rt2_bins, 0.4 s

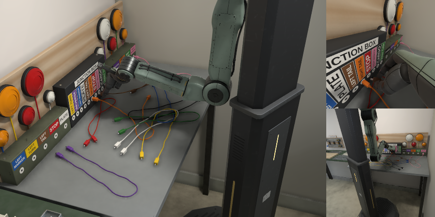R 556 187 74, 39 32 -86, 70 -72 5, 0, tips 19 42 148, 23 69 150, 8 54 76, -13 52 67. Base. Camera -670 940 880, 63 -56 -54, -67 -74 -1

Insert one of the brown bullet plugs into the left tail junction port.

0 114 161 122 126 126 80 255 128 128 128 128 128 128 128 128 128 128 128 128 128 128 128
